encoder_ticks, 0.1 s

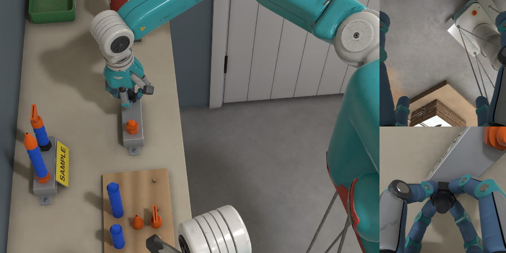R joints 47 77 -55 85 -95 84 -145, 436 -515 906, -10 -5 -99, 95 -30 -8, 20, tips 0 -16 123, 18 0 122, 0 17 123, -17 0 122. L joints 97 37 -69 98 -78 95 -9, 415 61 1108, 0 0 -100, 0 -100 0, 126, tips 0 73 123, 73 0 123, 0 -73 123, -73 0 123. Torso joints 487. Base. Camera 517 348 1965, -14 -57 -81, -97 25 0
2581,2923,1420,3012,970,3008,393,20,0,-16,123,18,0,122,0,17,123,-17,0,122,3150,2471,1264,3159,1162,3129,1951,126,0,73,123,73,0,123,0,-73,123,-73,0,123,487,0,0,2048

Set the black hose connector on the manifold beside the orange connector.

2577,2918,1417,3009,966,3002,393,5,0,1,113,-3,0,110,0,-7,109,5,0,109,3150,2471,1264,3160,1162,3129,1951,126,0,73,123,73,0,123,0,-73,123,-73,0,123,487,0,0,2048
